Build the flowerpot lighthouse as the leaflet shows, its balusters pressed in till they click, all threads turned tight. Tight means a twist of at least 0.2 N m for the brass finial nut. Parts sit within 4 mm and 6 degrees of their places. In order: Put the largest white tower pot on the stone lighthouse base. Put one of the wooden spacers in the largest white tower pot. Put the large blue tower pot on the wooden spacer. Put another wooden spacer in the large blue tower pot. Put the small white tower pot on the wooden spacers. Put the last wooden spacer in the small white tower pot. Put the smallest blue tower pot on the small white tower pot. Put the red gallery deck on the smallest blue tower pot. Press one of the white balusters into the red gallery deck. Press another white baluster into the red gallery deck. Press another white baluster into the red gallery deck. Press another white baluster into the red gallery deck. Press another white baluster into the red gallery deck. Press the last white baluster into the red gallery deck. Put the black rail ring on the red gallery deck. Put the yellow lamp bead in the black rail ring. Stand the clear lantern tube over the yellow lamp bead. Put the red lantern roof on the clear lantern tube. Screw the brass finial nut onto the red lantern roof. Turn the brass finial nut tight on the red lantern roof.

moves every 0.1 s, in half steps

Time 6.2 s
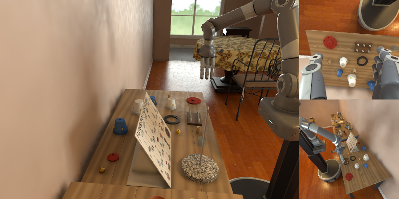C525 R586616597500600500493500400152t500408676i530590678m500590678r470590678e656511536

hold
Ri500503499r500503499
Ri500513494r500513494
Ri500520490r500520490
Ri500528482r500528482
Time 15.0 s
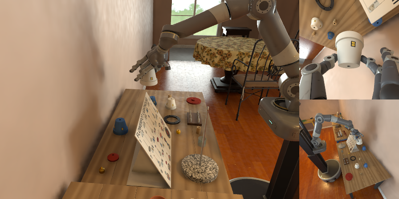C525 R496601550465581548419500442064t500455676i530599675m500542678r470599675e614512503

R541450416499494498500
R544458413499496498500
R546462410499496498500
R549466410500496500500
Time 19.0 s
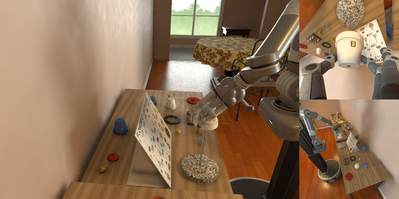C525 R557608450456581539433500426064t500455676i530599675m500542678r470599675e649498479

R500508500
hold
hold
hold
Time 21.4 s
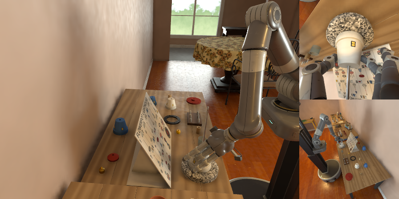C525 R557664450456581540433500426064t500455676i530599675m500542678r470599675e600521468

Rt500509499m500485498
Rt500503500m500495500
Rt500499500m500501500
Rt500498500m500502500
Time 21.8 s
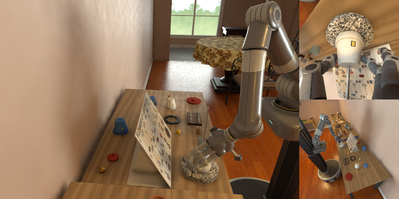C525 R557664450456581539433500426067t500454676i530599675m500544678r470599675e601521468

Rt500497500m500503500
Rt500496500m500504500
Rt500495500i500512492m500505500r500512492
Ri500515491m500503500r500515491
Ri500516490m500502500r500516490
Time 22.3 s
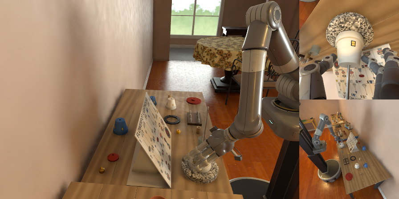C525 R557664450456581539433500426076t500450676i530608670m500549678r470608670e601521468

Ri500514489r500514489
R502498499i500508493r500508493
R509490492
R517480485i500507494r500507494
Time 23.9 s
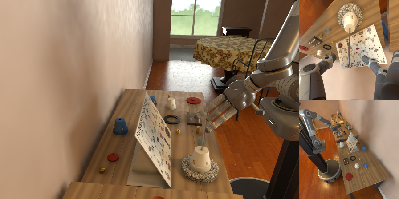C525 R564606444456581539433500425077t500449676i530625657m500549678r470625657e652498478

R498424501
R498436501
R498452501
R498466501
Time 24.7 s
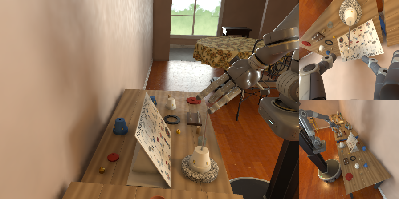C525 R564589444456581539433500426077t500449676i530625657m500549678r470625657e662497479

B500500497
B500500487
B500500472
B500500457
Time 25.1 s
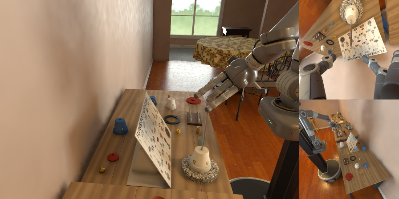C525 R562589449458581541430500429077t500449676i530625657m500549678r470625657e662497480

R499500503 B500500446
R499500503 B500500438
B500500432
B500500429
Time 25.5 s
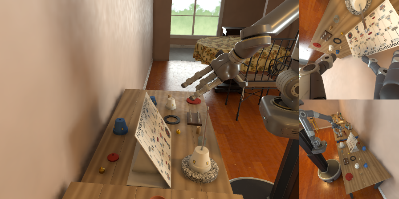C525 R558589471466581548418500443077t500449676i530625657m500549678r470625657e661497482

B500500429
R501500502 B500500432
B500500438
B500500447
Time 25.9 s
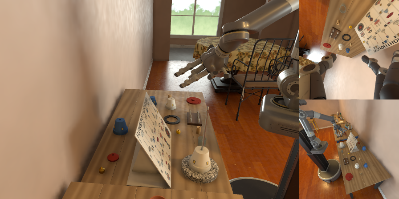C525 R557589496477581554408500461077t500449676i530625657m500549678r470625657e661497486

R499500498 B500500459
B500500473
B500500487
R501498497
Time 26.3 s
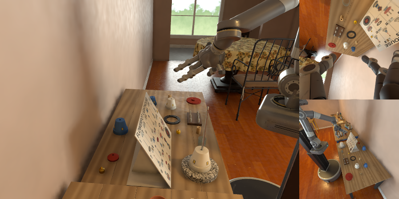C525 R559589507482581556405500470077t500449676i530625657m500549678r470625657e661497487

hold
hold
hold
hold
R500498500
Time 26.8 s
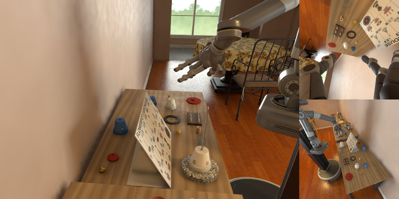C525 R559589506482581556405500469077t500449676i530625657m500549678r470625657e661497487

Re507514496
Re511526496
Re513532495
Re515534494
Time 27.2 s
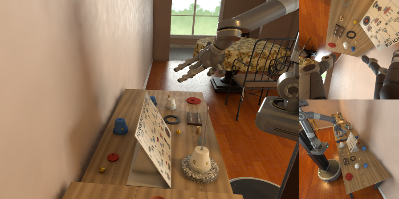C525 R559589506482581556405500469077t500449676i530625657m500549678r470625657e663502486

Re512538493
Re511538496
Re510536497
Re509534495
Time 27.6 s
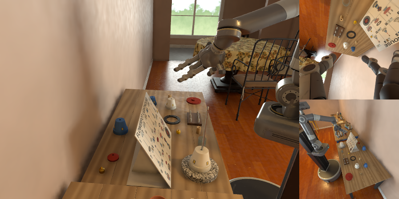C525 R559589506482581556405500469077t500449676i530625657m500549678r470625657e666510485

R501500502e507530496
Re503522498
R501502502
Re500506500
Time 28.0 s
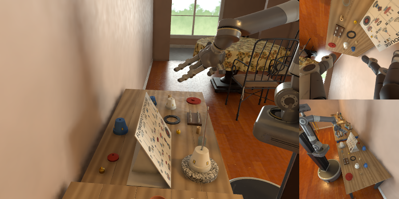C525 R559589507482581556405500469077t500449676i530625657m500549678r470625657e667515484

hold
R499500498
hold
hold
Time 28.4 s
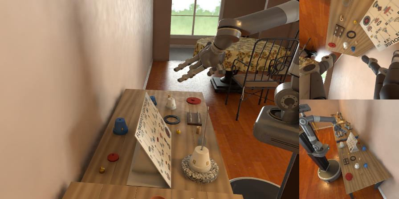C525 R559589506482581556405500469077t500449676i530625657m500549678r470625657e667515484

R503518505500506500500t500503500m500497500
R506538510500514500500t500512500m500488500
R506556515500522500500
R508568518500526500500t500512500m500488500
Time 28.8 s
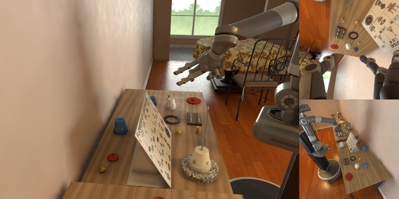C525 R560596508488581558402500479062t500456676i530625657m500541678r470625657e662515487

R509582523500530500500t500512500m500488500
R510592524500536500500t500502499m500497499
R511596526500538500500t500506499i500497503m500491498r500497503
R511596526500536500500t500502500i500500499m500499500r500500499
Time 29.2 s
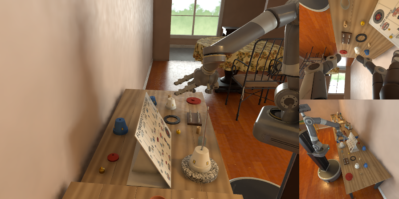C525 R562613513501581559400500502046t500464676i530625657m500533678r470625657e646517495

R513594525500536500500t500506499i500498501m500493499r500498501
R513592525498536501500t500502500i500501499m500499501r500501499
R511592526498536501500t500503500i500503497m500496500r500503497
R511590526500536500500t500507499i500502499m500491498r500502499
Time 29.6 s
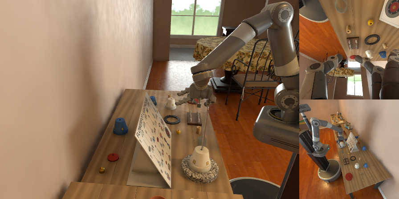C525 R566637519520581555406500534037t500468675i530621661m500528678r470621661e628522504

R510590524500536500500t500501500i500504496m500498500r500504496
R513592525498536501500m500503501
R513588525498532501500t500498501e440546545
R511580522500526500500
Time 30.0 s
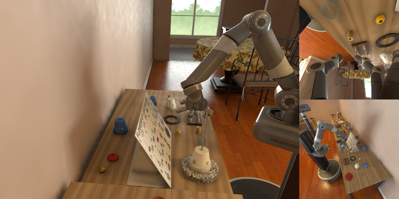C525 R568657525534581548418500558034t500470675i530624657m500527678r470624657e613532513

R506566515500516500500
R504554507499510503500
R502540503
R501526502
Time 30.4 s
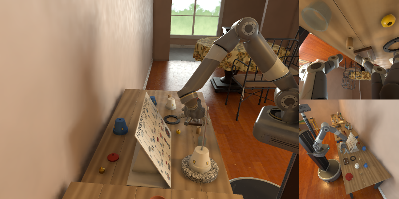C525 R569669527539581545424500565036t500469676i530625657m500528678r470625657e605539517

R500512500
hold
R501500502
hold
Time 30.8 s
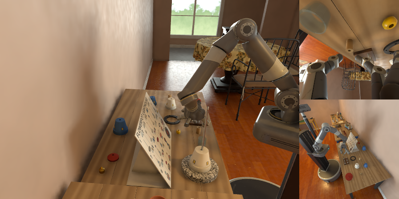C525 R569671527538581545424500565036t500469676i530625657m500528678r470625657e604540517

hold
hold
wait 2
R499516498
R499530498
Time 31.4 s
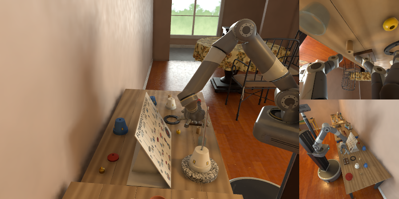C525 R569673527538581545424500565036t500469676i530625657m500528678r470625657e603541518

R500538500
R500534500500500500500
R500528500
R500520500
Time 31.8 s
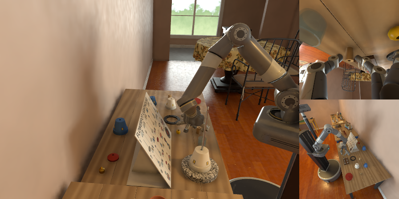C525 R569680527538581545424500565036t500469676i530625657m500528678r470625657e599545518

hold
hold
hold
R500500500t500505500m500495500
hold
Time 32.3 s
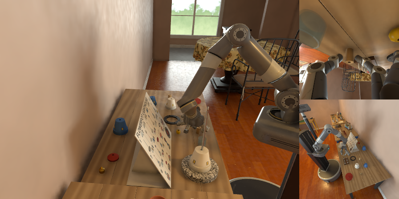C525 R569681527538581545424500565035t500470676i530625657m500528678r470625657e598546519

Rt500505500m500495500
Rt500505500m500495500
Rt500505500m500495500
Rt500505500m500495500
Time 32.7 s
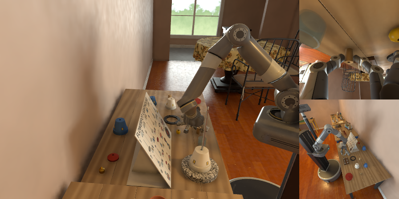C525 R569681527538581545424500565024t500475676i530625657m500522678r470625657e598546519

Rt500501500m500499500
Rt500503499i500498502m500494498r500498502
Rt500507497i500494505m500488495r500494505
Rt500510496i500493506m500484494r500493506
Ri500492506r500492506
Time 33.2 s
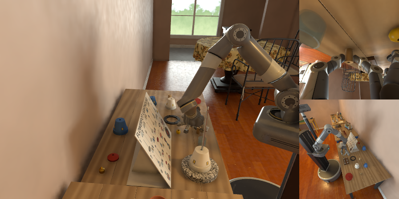C525 R569681527538581545424500565019t500477676i530620661m500520678r470620661e598546519

Ri500492506r500492506
Rt500509497i500492506r500492506
Ri500492505r500492505
Ri500492505r500492505
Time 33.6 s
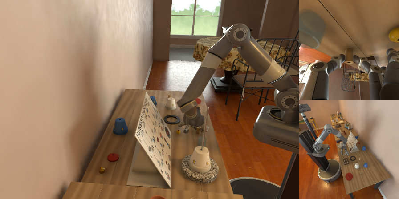C525 R569681527538581545424500565019t500478675i530612667m500520678r470612667e598546519

R500490500i500492505r500492505
R500476500i500492505r500492505e514488504
R500458496500496500500i500492505r500492505
R498442489500490500500i500492504r500492504
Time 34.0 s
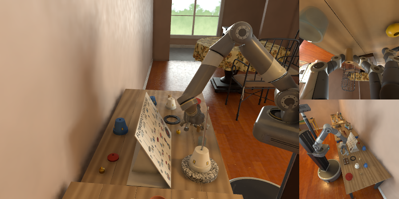C525 R569677527538581545424500565019t500478675i530603672m500520678r470603672e601543518

R496426477500482500500
R495414468500472500500
R494408462502468499500i500497501r500497501
R492408456501466497500
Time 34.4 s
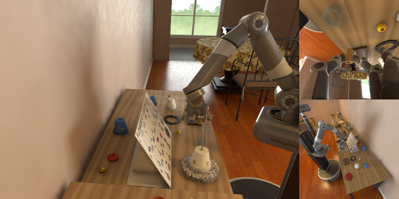C525 R568660521529581550414499551019t500478675i530596676m500520678r470596676e614531510

R490408452499464498500
R492410451500466500500
R493410449502466499500
R491412445502464499500
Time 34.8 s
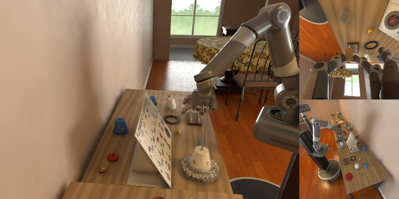C525 R566637509513581557403500522019t500478675i530594676m500520678r470594676e630522500

R490414443500464500500
R490416443500464500500
R490418441502466499500
R490420436502466499500
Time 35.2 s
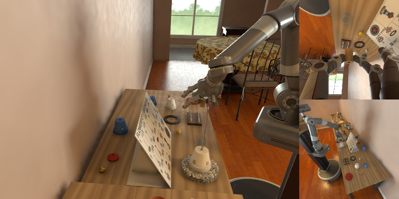C525 R563618496496581559400500495019t500478675i530594676m500520678r470594676e645517493

R491424433500464500500
R490426429499464498500
R491428426500466500500
R492432423500466500500
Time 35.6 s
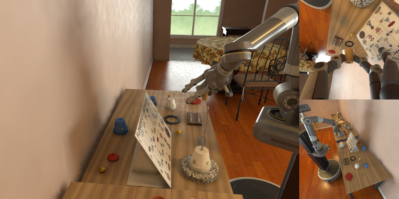C525 R561602480481581555405500467019t500478675i530594676m500520678r470594676e657515488

R494438422500464500500
R493444425500464500500
R492454428500466500500
R494468434500466500500
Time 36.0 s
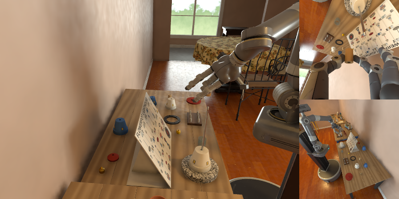C525 R559589463467581548418500443019t500478675i530594676m500520678r470594676e662515486

R494486443500466500500
R496502454500470500500
R496514465500476500500
R496524474498482501500
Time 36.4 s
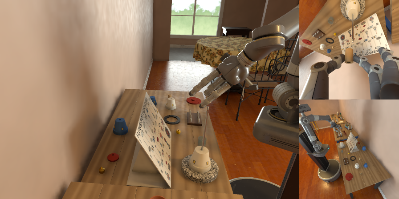C525 R558589452457581540433501426019t500478675i530594676m500520678r470594676e664515485

R499526482498488501500
R500526493500494500500
R500520500
hold
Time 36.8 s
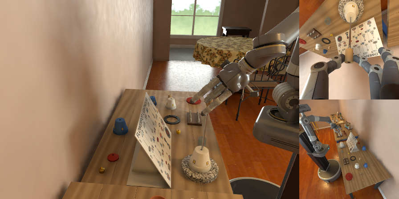C525 R558594450455581537437501422019t500478675i530594676m500520678r470594676e664515485

hold
hold
R500500500
hold
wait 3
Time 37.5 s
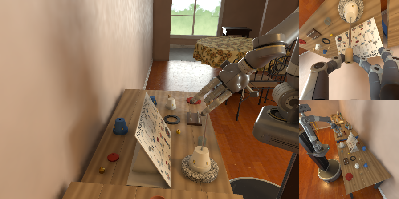C525 R558594450454581537437500422019t500478675i530594676m500520678r470594676e664515485

R498502501498500501500
R497506502497500502500
R497508502
R498508501
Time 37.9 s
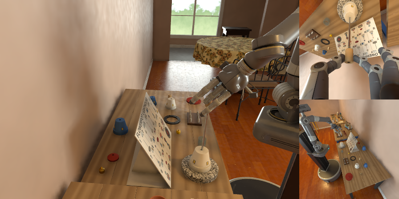C525 R557596450454581536437499422019t500478675i530594676m500520678r470594676e664515485

R498508501
R500510500
R500508500
hold
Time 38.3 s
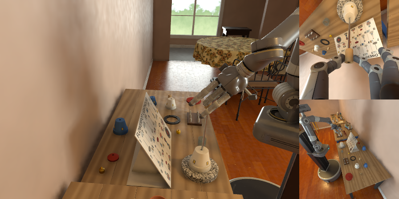C525 R557597450454581536437499422019t500478675i530594676m500520678r470594676e663515485

hold
R503500501
hold
R500508500
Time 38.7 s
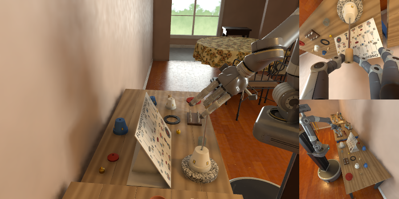C525 R557598450454581536437499422019t500478675i530594676m500520678r470594676e663515485

R500522500
R500538500
R500552500
R500566500
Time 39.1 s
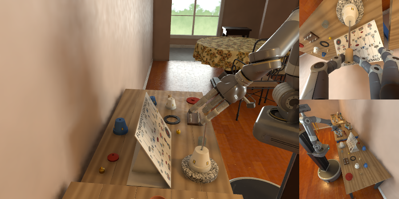C525 R557607450454581536437499422019t500478675i530594676m500520678r470594676e659515486

R500578500
R500584500
R500586500
R500588500e430514511
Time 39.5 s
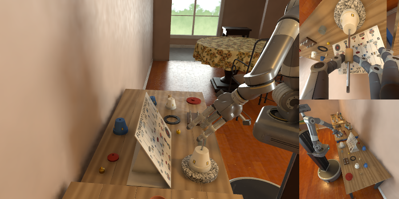C525 R557626450454581536437499423019t500478675i530594676m500520678r470594676e647517487

R501586502e424518510
R500580500
R502574499
R502564499
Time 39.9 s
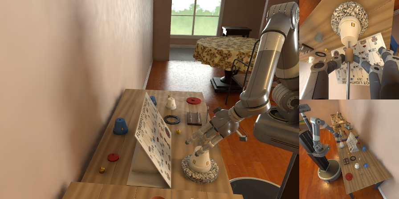C525 R557643450454581536437499422019t500478675i530594676m500520678r470594676e630521488

R501550502
R501536502
R500526500
R500516500
